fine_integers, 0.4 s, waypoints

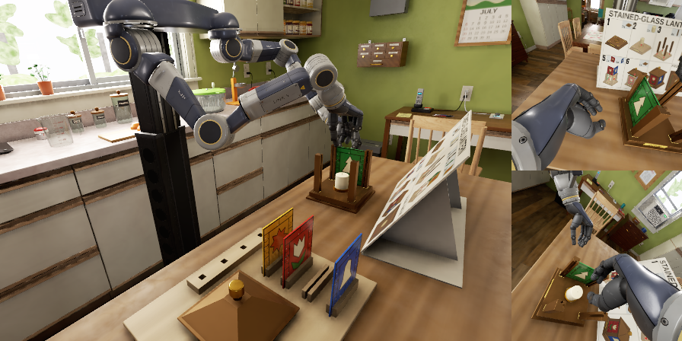R 569 59 187, 4 4 -100, 35 93 5, 24, tips 15 27 124, 24 66 125, 7 67 125, -10 40 65, -21 38 60. L 551 244 98, 15 -66 -73, -98 -22 1, 16, tips 15 -31 124, 21 -62 126, 4 -62 125, -12 -63 122, -28 -65 109. Base. Camera 751 -760 439, -47 80 -39, 87 49 -5
56927,5910,18657,5604,30609,642,2403,1521,2740,12398,2360,6627,12504,668,6660,12511,-974,4036,6538,-2082,3813,6004,55115,24416,9801,20030,-15952,7822,1578,1507,-3142,12446,2093,-6209,12564,410,-6230,12516,-1242,-6308,12172,-2770,-6521,10945,0,0,0

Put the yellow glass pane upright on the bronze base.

55388,-5317,18341,12662,29060,699,2392,1524,2699,12366,2401,6637,12504,666,6711,12507,-978,4038,6568,-2062,3868,6001,55123,24435,9796,20042,-15958,7816,1563,1516,-3128,12449,2097,-6229,12569,414,-6194,12537,-1244,-6302,12174,-2766,-6517,10947,1,5,2
